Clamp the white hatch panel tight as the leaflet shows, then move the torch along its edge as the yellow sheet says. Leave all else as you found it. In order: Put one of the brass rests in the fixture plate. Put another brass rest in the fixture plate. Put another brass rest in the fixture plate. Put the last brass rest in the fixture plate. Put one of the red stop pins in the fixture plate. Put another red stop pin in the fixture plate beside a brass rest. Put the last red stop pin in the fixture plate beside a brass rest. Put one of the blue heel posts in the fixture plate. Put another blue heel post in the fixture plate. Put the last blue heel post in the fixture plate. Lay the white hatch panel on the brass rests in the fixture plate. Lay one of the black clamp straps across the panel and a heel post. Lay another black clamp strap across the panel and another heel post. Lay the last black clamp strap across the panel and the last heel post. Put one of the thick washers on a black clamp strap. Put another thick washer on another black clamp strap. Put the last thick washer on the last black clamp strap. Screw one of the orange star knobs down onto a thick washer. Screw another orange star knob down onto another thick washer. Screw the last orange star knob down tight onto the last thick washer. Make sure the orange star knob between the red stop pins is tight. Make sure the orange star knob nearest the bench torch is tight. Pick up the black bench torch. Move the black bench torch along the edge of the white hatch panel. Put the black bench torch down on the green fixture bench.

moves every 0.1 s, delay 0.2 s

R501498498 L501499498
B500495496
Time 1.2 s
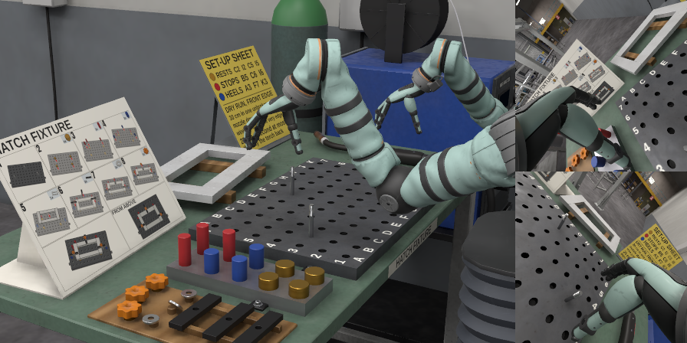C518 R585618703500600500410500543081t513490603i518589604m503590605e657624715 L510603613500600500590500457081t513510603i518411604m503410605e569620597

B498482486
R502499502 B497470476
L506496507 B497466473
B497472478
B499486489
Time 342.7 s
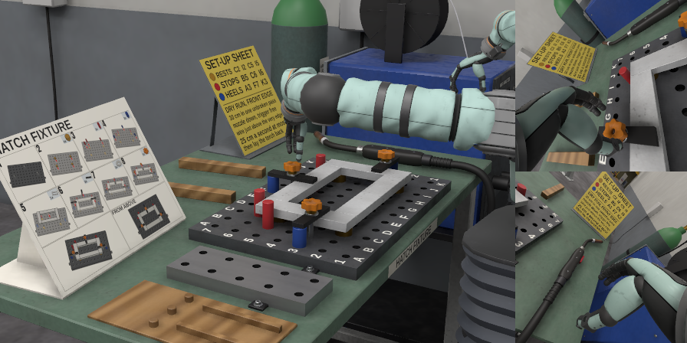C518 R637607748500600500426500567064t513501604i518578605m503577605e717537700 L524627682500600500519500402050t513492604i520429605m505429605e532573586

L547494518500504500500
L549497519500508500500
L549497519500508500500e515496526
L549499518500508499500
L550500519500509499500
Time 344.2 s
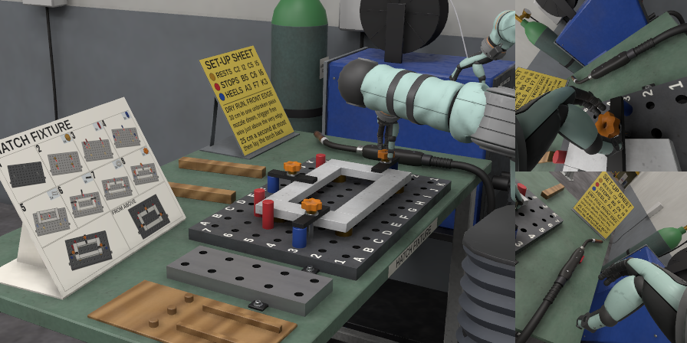C518 R637607748500600500426500567064t513501604i518578605m503577605e717537700 L580634705500600499507499400050t513492604i520429605m505429605e551573616

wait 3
L500498498
hold
L500498498
hold
hold
Lt500496500i500503500m500503500
Lt500491500i500508500m500509500
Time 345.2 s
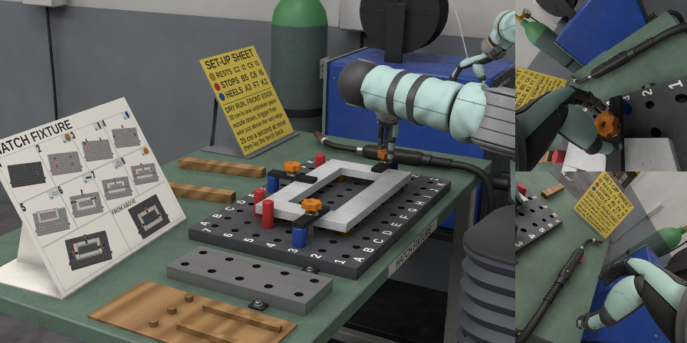C518 R637607748500600500426500567064t513501604i518578605m503577605e717537700 L580635705500600500507500400050t513492604i520429605m505429605e551573616

Lt500487500i500512500m500512500
Lt499488500i500512500m500513500
Lt499493500i500511500m500506500
Lt500488497i499505498m500507497
Lt502472491i498511496m499514494
Lt504461484i498517494m499519491
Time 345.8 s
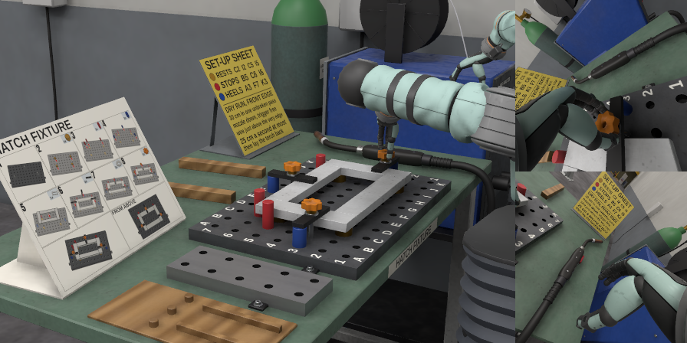C518 R637607748500600500426500567064t513501604i518578605m503577605e717537700 L580634705500600500507500400033t513485605i520440606m506438607e551573616

L500498498t503469489i499514496m499516494
Lt502474492i499512497m500513495
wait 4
L500498499501502500500
L500498498501511500500
L500498498500520500500t501472491m500514495
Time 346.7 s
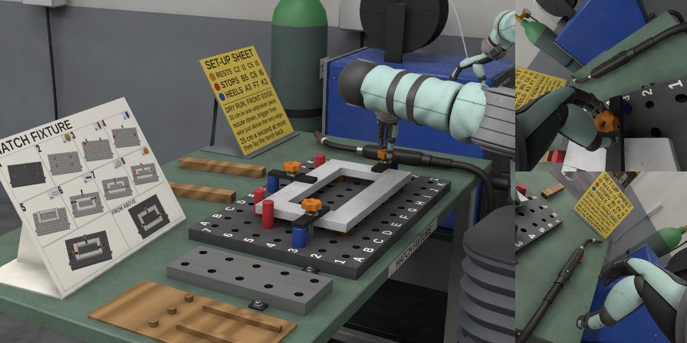C518 R637607748500600500426500567064t513501604i518578605m503577605e717537700 L580635705500600499507499400031t514483604i520440605m505438605e551573616

L500498498500523500500t500469488i498515496m500516494
L501498498501523499500t498466486i498518495m500517493
L502498497501521499500t496464485m500517493
L502498497500518500500t493465485i499519494
L503497497500515500500t490466486i500520494
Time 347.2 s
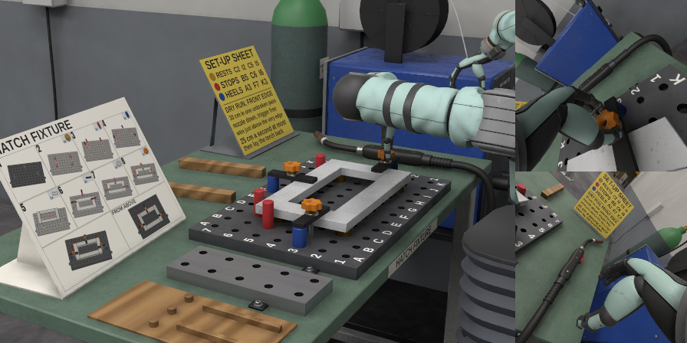C518 R637607748500600500426500567064t513501604i518578605m503577605e717537700 L579635705501600500471500404030t522482604i519438605m504440605e549579614

L502497497500511500500
L502498497500507500500t487467486m501517493
Lt487467485i498516495
hold
hold
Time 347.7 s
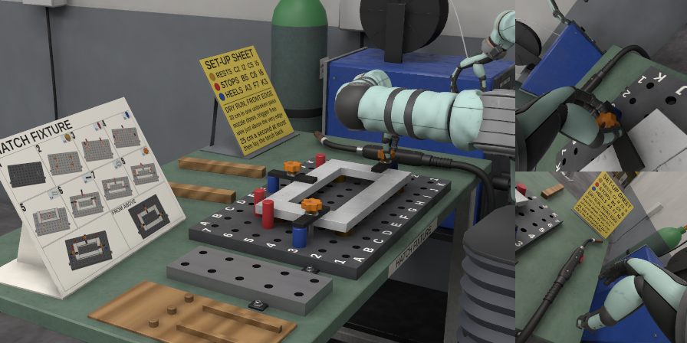C518 R638607748500600500426500567064t513501604i518578605m503577605e717537700 L580635705501600500454500411027t522480604i520441605m504440605e550584614

L498498498500506500500t487467485
L498498498500512501500
L498498498500513501500
L496498499500510500500t485468485i498513496m502519492
L496498500500506500500
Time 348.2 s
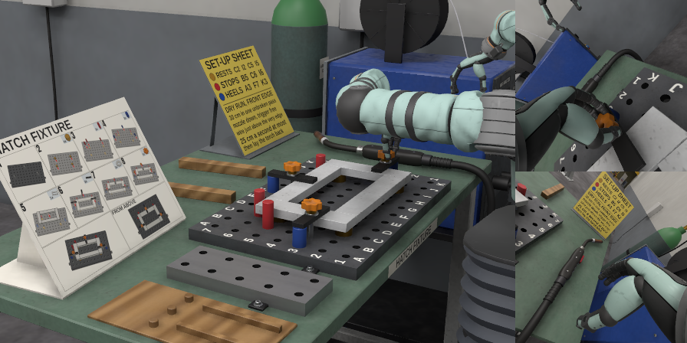C518 R638607748500600500426500567064t513501604i518578605m503577605e717537700 L581635704500600500444500417026t521479604i520443604m503439605e550586615

hold
Lt496468486i498513496m500518493
hold
R498499500500499500500t500501500 Lt498476491i499509497m499513495
R493499498500495500500i500499500 Lt497493498i500503499m501505499
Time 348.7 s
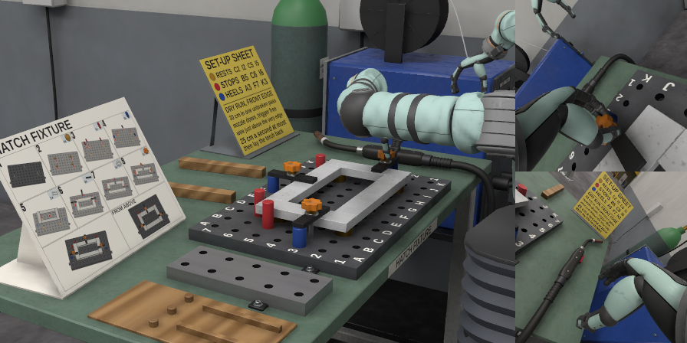C518 R638606747500600500426500567064t513501604i518578605m503577605e717537700 L581635704501600500439500421023t521478603i519444604m505439605e552588616

R487498495500490500500 L495497500t497502500i500499500m501500500
R482497494500486500500 L495493500500496501500t496503500i500499500m501499500
R478496493500483500500 L496487499500492501500t496503500i499499500m500498500e496485498
R477496492500481500500 L497478499500488500500t496502500i499499500m500498500
R478496492500481500500 L499472499500485500500t496505500i499497500m500496499
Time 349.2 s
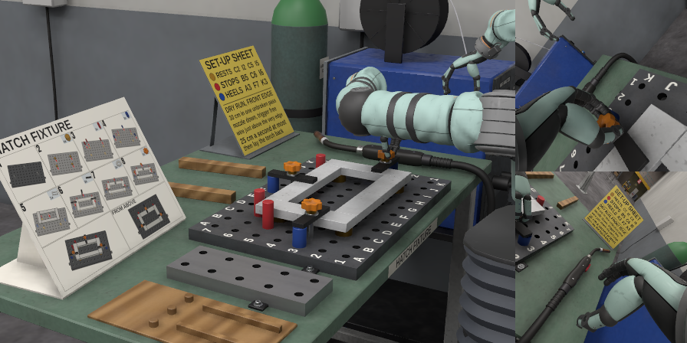C518 R632606746500600500415500553063t513502604i518577605m503577605e717542704 L580633704500600500441500419030t524481603i520441605m506437605e551587616

R478496491499481500500 L504470501500484500500t495512501i500488501m499490500
R478496491499481500500 L508469503500485501500t494516501i501483501m499485500
R478496492500481501500 L512475506502491503500m499489500
R478496493500481501500 L515482508504499505500t496507500m500496500
R478496492500481500500 L519489511506505507500
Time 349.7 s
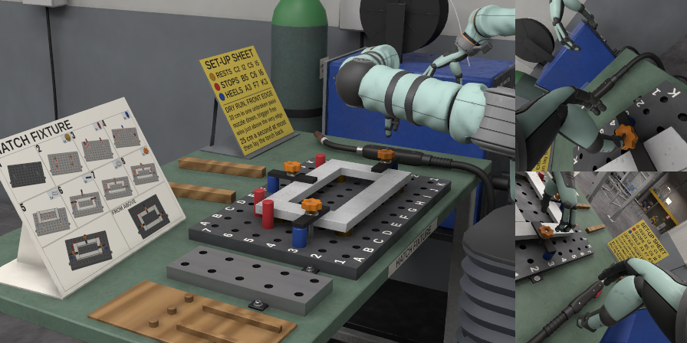C518 R619605742501600499402501519063t513502604i518577605m503577605e712560717 L582619706499600500464500407054t516493604i520428606m506425605e550573615

R477496492500481500500 L521493513507509508500m500501500
R478497492500482500500 L521497512508511509500
R480497492500482500500 L521501511508511509500
R481497493500482500500 L519505510506508507500e514502510
R482498493500482500500 L516508509504504504500e514504510
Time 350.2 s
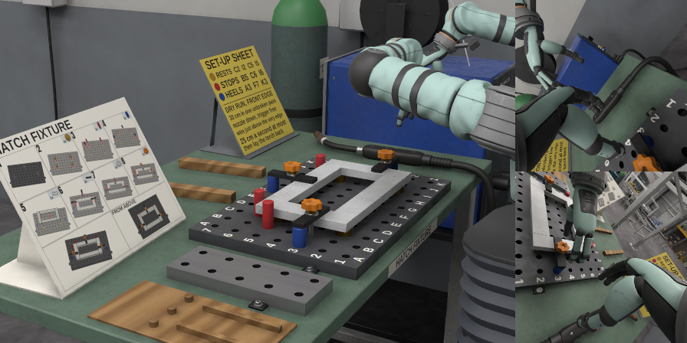C518 R607604739501600498401501483063t513502604i518577605m503577605e698576726 L592616714486598513452505412062t513498604i520423605m506423605e557569620

R483498493500482501500 L510509505
R484499494500482500500 L505509501
R485499494500481500500 L502504499500501500500
R486500494500481500500 L501500498
R488500495500482500500
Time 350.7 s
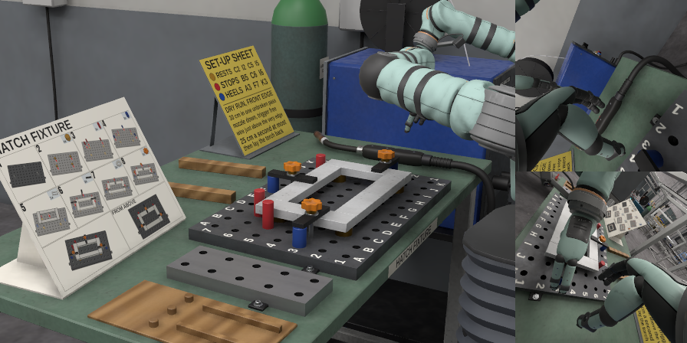C518 R597604736502600498414501450063t513502604i518577605m503577605e682582730 L598621718481596518447506416062t513498604i520423605m506423605e562571624

R489500495500482500500
R489500495500481500500
R488502494500482500500
R482506493500487500500
R476513492500493500500
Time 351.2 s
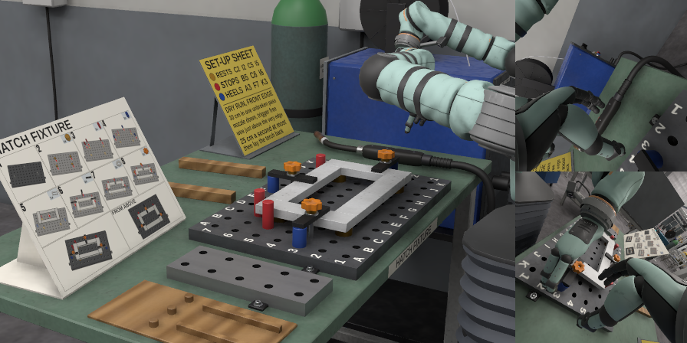C518 R590605734502600498438500422063t513502604i518577605m503577605e666584730 L598621718481596518446506416062t513498604i520423605m506423605e562572625

R476522491500497500500
R480530492
R488526495
R496517497
R500508498
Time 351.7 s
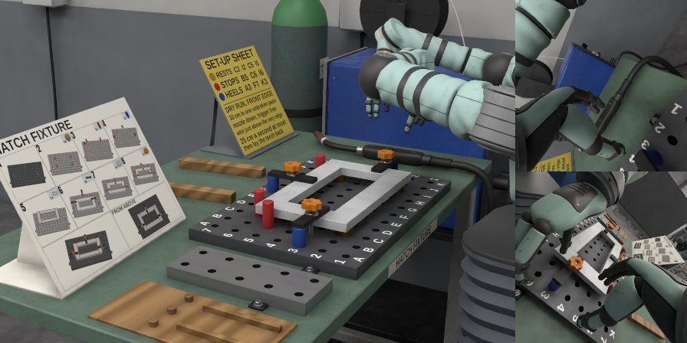C518 R578617731503600497446499416063t513502604i518577605m503577605e653589726 L598621718481597519446506416062t513498604i520423605m506423605e562572625

hold
hold
hold
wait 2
R500498498
hold
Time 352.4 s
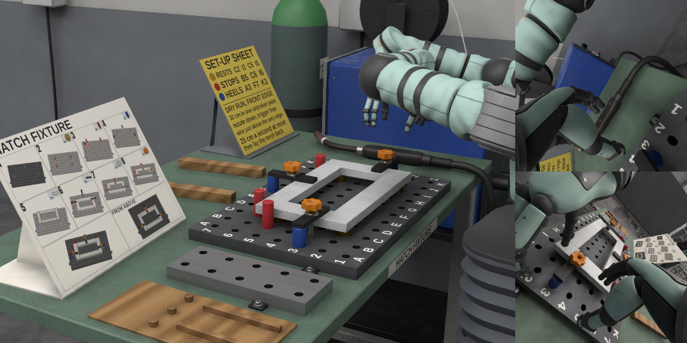C518 R578621731503600498446499416063t513502604i518577605m503577605e652592726 L598621718481597518446506416062t513498604i520423605m506423605e562572625

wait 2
B499497500
B496487502
B493473504
B490461506
B487452507
B485445507
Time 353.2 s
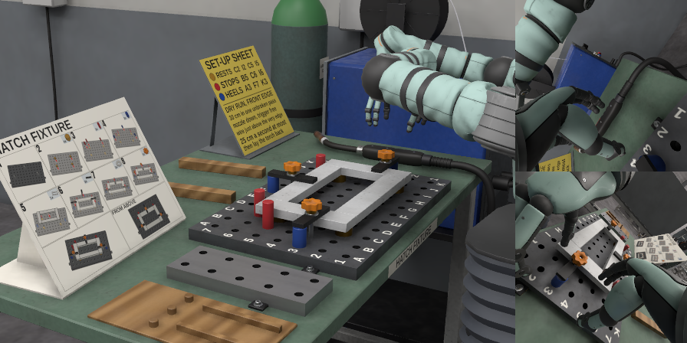C518 R580620733503600498446500416063t513502604i518577605m503577605e657592729 L600620720482597519446507416062t513498604i520423605m506423605e567572628

B484443508
B485445508
B487450507
B489459505
B492471504
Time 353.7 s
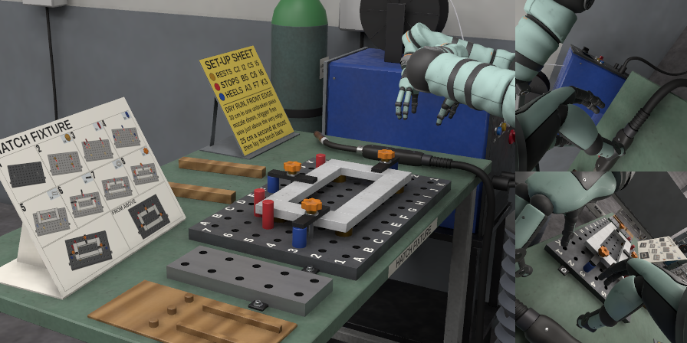C518 R602621751503600497449499414063t513502604i518577605m503577605e676592748 L623621739481596518449505414062t513498604i520423605m506423605e590572644

B496485502
hold
hold
hold
hold
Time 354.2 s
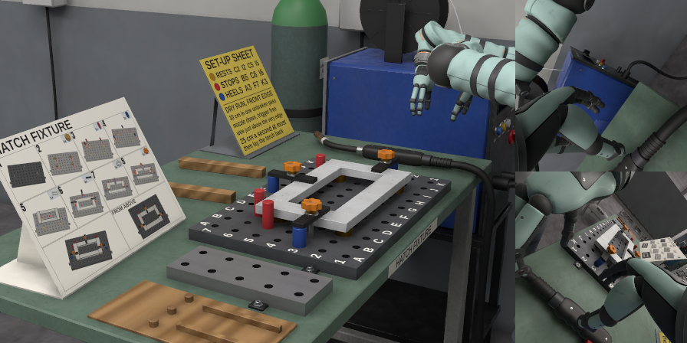C518 R611621759503600497450499414063t513502604i518577605m503577605e685592756 L632621747480596517450505414062t513498604i520423605m506423605e600572651

hold
hold
hold
hold
L498503497t500495500i500503500m500503500
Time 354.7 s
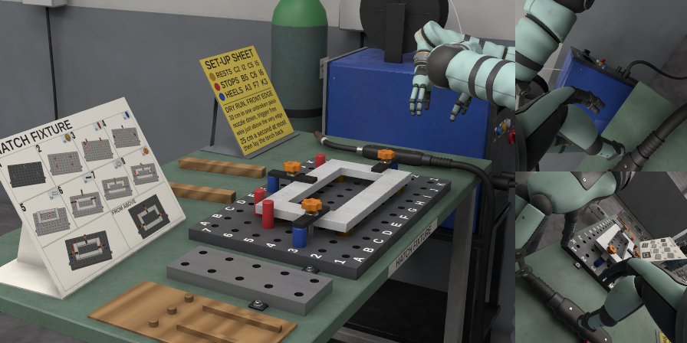C518 R611621759503600497450499414063t513502604i518577605m503577605e685592757 L632621747480596517450505414062t513498604i520423605m506423605e600572652

L498510499t500494500i500508500m500505500
L496520500499500501500t500494500i500510500m500505500
L492529500498500502500t500495500i500504500m500505500
L490536499498500501500t500495500i500503500m500505500
L489538499498500501500t500499500m500501500
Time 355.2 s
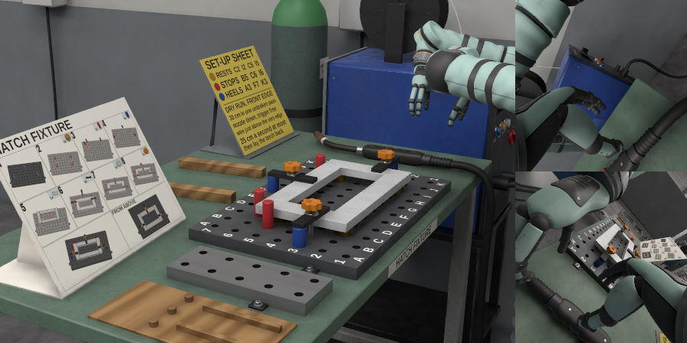C518 R611621758503600498450499414063t513502604i518577605m503577605e685592756 L630626747480597517450505414052t513493604i520430606m505427605e600575652

L491534499t500490499i499506499m500504499
R501498498 L495529498499500501500t499499500i500501500m500502500
L498527498t500491499i500504499m500505499
L500525498t500503500i500498500m500501500
L500518498
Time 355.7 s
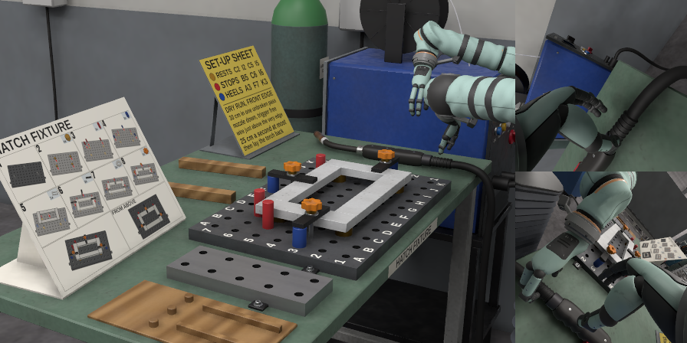C518 R611621758503600498450499414063t513502604i518577605m503577605e685592756 L625646747479597513450501414039t513485604i520435605m505433605e603588653

L501511498t500504501
L500505498
hold
hold
L501498498
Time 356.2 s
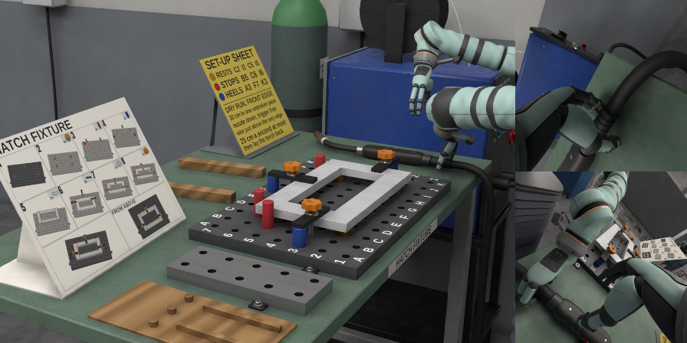C518 R611621758503600498450499414063t513502604i518577605m503577605e685592757 L625655747478597513450500414042t513488604i520434605m505434605e605594653

hold
hold
L501498498
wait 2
L501498498t500496500i500502501m500502501
Lt500494500i500505501m500504501
Li500505500m500505500
Lt500495500i500506500m500505500
Lt500495500i500507500m500506500
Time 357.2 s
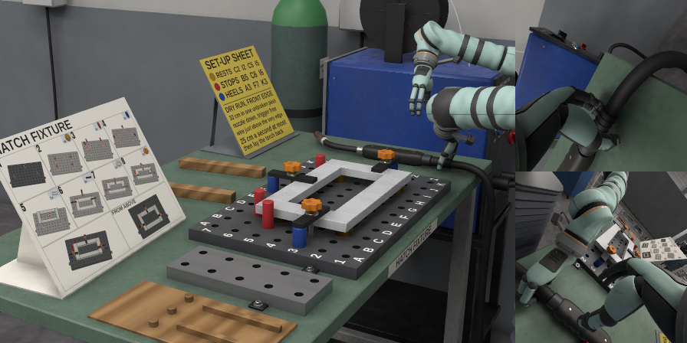C518 R611621758503600498450499414063t513502604i518577605m503577605e685592757 L625656747478597513450500414036t513484605i520436606m505436606e605594653

Lt500495500m500505500
Lt500495500i500506500m500505500
Lt500495500i500507500m500506500
Lt500495500i500507500
Lt500495500i500507500m500500499
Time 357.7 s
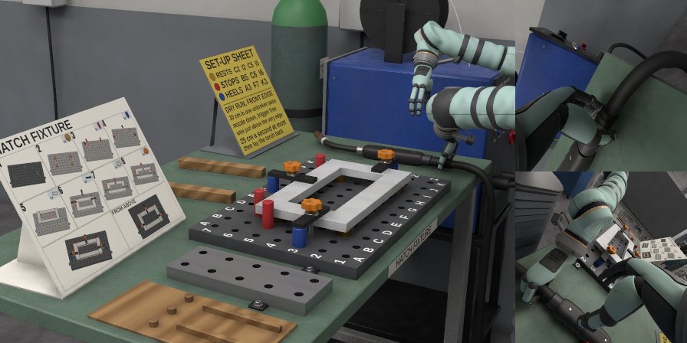C518 R611621758503600498450499414063t513502604i518577605m503577605e685592757 L625656747478597513450500414022t513478605i520444606m505443605e605594653

Lt500492498i500505498m500504498
Lt502477491i498512495m499511495
Lt504466482i497518491m499518492
Lt505464480i496520491m499519491
R500499498 L500496498i496520491m499520490
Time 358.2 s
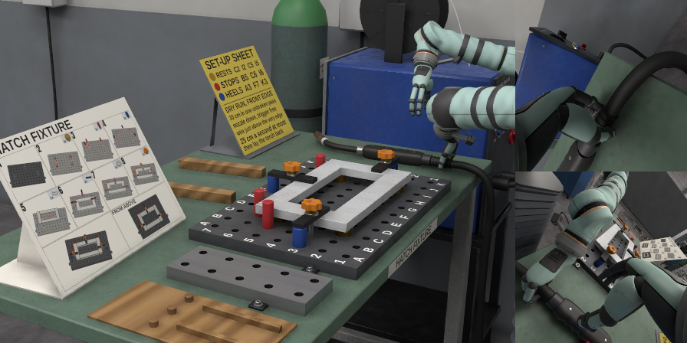C518 R611621758503600498450499414063t513502604i518577605m503577605e685592757 L625656747478597513450500414013t513473604i520449605m505446605e605594653

R500504497 L500490498499500498500e501495502
R499510496 L500483499498500496500
R497516495 L498476500497500495500
R496520494501500500500 L498471501496500494500
R496518494 L499469500496499494500
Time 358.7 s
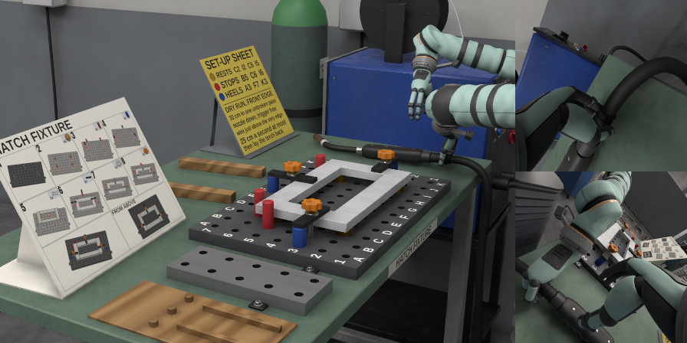C518 R610624758503600498450499414063t513502604i518577605m503577605e685593756 L625652747482598511449500414010t513472604i519450605m502447605e605593653

R498512495 L500474499497499495500e504490504
R500505496 L500483498e503493503
R501500497 Le503497502
hold
hold
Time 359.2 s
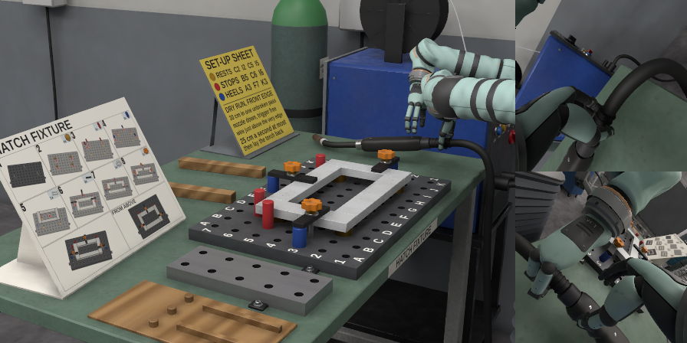C518 R608632756503600498450500414063t513502604i518577605m503577605e684598755 L624643748490599506449500414010t512472604i519451605m502447605e606588654

hold
hold
hold
Lt505466481
hold
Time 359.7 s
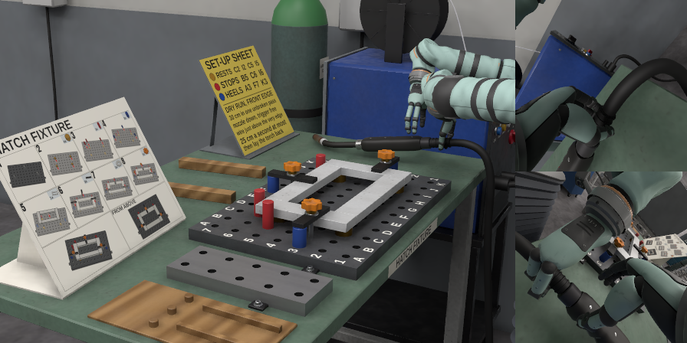C518 R608632756503600498450500414063t513502604i518577605m503577605e684598755 L624643748490599506449500414010t512472604i519451605m502447605e606588654

R501502498
R501508499
R501517500500499499500
R501526499
R501531498
